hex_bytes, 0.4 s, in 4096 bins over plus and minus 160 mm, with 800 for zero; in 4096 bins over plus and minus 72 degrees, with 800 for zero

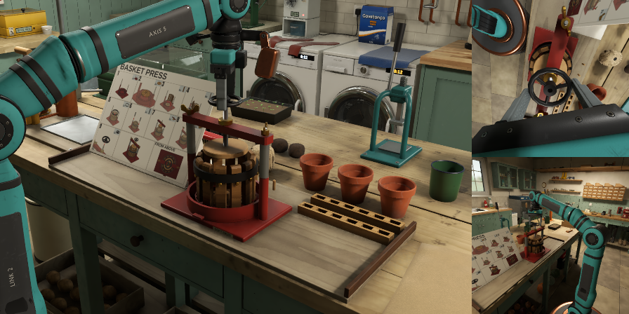R -21 359 1187, 0 100 0, 21 0 98, 81. Camera 660, 0 39 92, 100 0 0

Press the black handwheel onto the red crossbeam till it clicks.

8048098137FE8007FC25E
